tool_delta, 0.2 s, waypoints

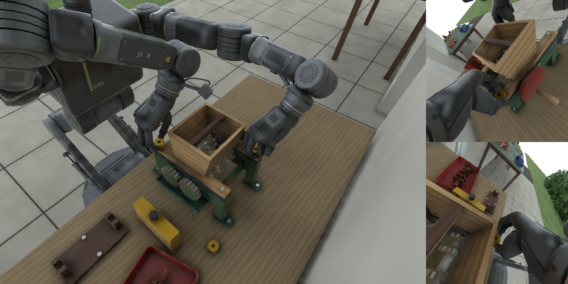R -127 522 447, -1 100 0, -69 -1 -72, 14, tips 3 33 122, 24 62 124, 6 62 125, -10 40 59, -21 40 54. L 131 521 426, 0 100 -1, 87 1 49, 14, tips 26 -33 123, 23 -66 125, 5 -58 123, -10 -40 59, -21 -40 54. Base. Camera 1455, 2 76 65, 100 -3 0

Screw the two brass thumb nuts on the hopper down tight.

R500500498500500506486t523528488i497485494m499486494r500501497l500501498 L503498498499500508486t482471486i499518493m501508496r500499498l500499499 B500500500
